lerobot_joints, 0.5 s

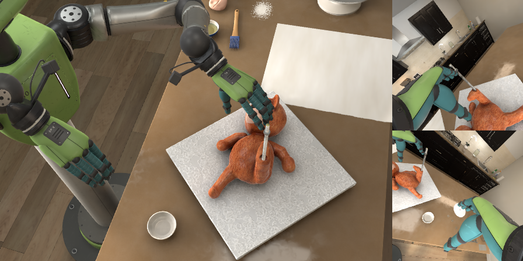R joints 137 43 -92 111 99 -89 64, 443 -127 422, 0 0 -100, 100 8 0, 96, tips 15 -12 123, 21 106 124, 4 106 125, -13 107 122, -28 104 102. L joints 81 46 -54 103 52 -76 40, 643 202 313, 34 -5 -94, -93 15 -34, 96, tips 15 12 123, 21 -106 124, 4 -106 125, -12 -107 122, -28 -104 102. Camera 916 -314 1183, -35 41 -84, 83 55 -8
{"right_j1.pos": 136.9, "right_j2.pos": 43.2, "right_j3.pos": -92.5, "right_j4.pos": 111.2, "right_j5.pos": 99.5, "right_j6.pos": -88.8, "right_j7.pos": 64.2, "right_grip.pos": 100, "right_thumb_x.pos": 14.9, "right_thumb_y.pos": -12.0, "right_thumb_z.pos": 123.1, "right_index_x.pos": 21.1, "right_index_y.pos": 105.6, "right_index_z.pos": 124.2, "right_middle_x.pos": 3.9, "right_middle_y.pos": 106.3, "right_middle_z.pos": 125.3, "right_ring_x.pos": -12.5, "right_ring_y.pos": 106.7, "right_ring_z.pos": 121.6, "right_little_x.pos": -28.1, "right_little_y.pos": 104.3, "right_little_z.pos": 102.2, "left_j1.pos": 80.9, "left_j2.pos": 46.2, "left_j3.pos": -54.4, "left_j4.pos": 103.2, "left_j5.pos": 51.7, "left_j6.pos": -76.3, "left_j7.pos": 39.8, "left_grip.pos": 100, "left_thumb_x.pos": 15.1, "left_thumb_y.pos": 12.2, "left_thumb_z.pos": 123.0, "left_index_x.pos": 21.5, "left_index_y.pos": -106.1, "left_index_z.pos": 124.1, "left_middle_x.pos": 3.9, "left_middle_y.pos": -106.5, "left_middle_z.pos": 125.3, "left_ring_x.pos": -12.3, "left_ring_y.pos": -107.2, "left_ring_z.pos": 121.5, "left_little_x.pos": -28.1, "left_little_y.pos": -104.4, "left_little_z.pos": 102.2}

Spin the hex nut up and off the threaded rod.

{"right_j1.pos": 137.0, "right_j2.pos": 43.1, "right_j3.pos": -92.5, "right_j4.pos": 111.2, "right_j5.pos": 99.5, "right_j6.pos": -88.8, "right_j7.pos": 64.4, "right_grip.pos": 100, "right_thumb_x.pos": 14.9, "right_thumb_y.pos": -12.0, "right_thumb_z.pos": 123.1, "right_index_x.pos": 21.1, "right_index_y.pos": 105.6, "right_index_z.pos": 124.3, "right_middle_x.pos": 3.9, "right_middle_y.pos": 106.3, "right_middle_z.pos": 125.3, "right_ring_x.pos": -12.6, "right_ring_y.pos": 106.7, "right_ring_z.pos": 121.6, "right_little_x.pos": -28.2, "right_little_y.pos": 104.3, "right_little_z.pos": 102.2, "left_j1.pos": 82.6, "left_j2.pos": 41.4, "left_j3.pos": -56.7, "left_j4.pos": 104.1, "left_j5.pos": 48.9, "left_j6.pos": -79.3, "left_j7.pos": 44.5, "left_grip.pos": 100, "left_thumb_x.pos": 15.0, "left_thumb_y.pos": 11.9, "left_thumb_z.pos": 123.1, "left_index_x.pos": 21.1, "left_index_y.pos": -105.8, "left_index_z.pos": 124.2, "left_middle_x.pos": 3.8, "left_middle_y.pos": -106.8, "left_middle_z.pos": 125.0, "left_ring_x.pos": -12.6, "left_ring_y.pos": -106.9, "left_ring_z.pos": 121.5, "left_little_x.pos": -28.2, "left_little_y.pos": -104.3, "left_little_z.pos": 102.2}
